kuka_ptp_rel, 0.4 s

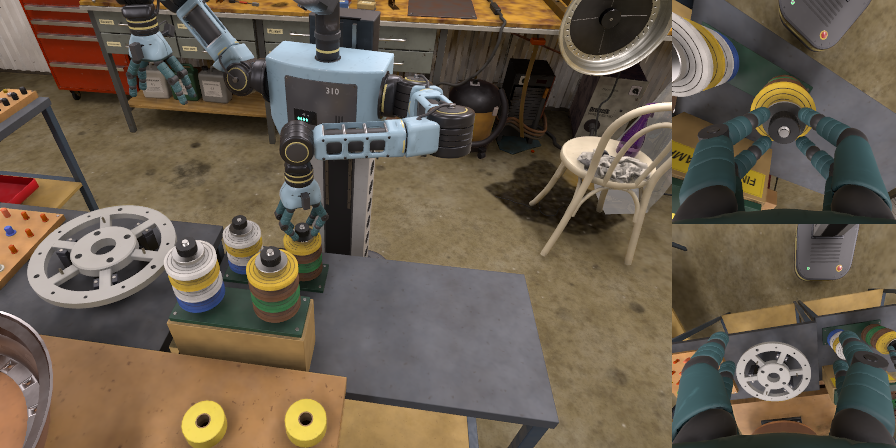R joints 13 136 16 108 -36 100 114, 329 -315 1168, 0 0 -100, 0 100 0, 112, tips 19 -66 131, 19 66 131, -19 66 131, -19 -66 131. L joints 105 28 -96 98 -77 89 -163, 453 66 951, 0 0 -100, -61 79 0, 28, tips 19 22 131, 19 -22 131, -19 -22 131, -19 22 131. Torso joints 622. Base. Camera 1119 346 1610, -71 -21 -67, -29 96 1

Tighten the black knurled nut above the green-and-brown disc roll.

L: PTP_REL {A1 2.90, A2 -0.48, A3 -3.28, A4 -0.16, A5 2.34, A6 -2.12, A7 40.02}
L: GRIP(27.0)
L: SET_thumb({thumb_x -0.1, thumb_y -1.2, thumb_z -0.2})
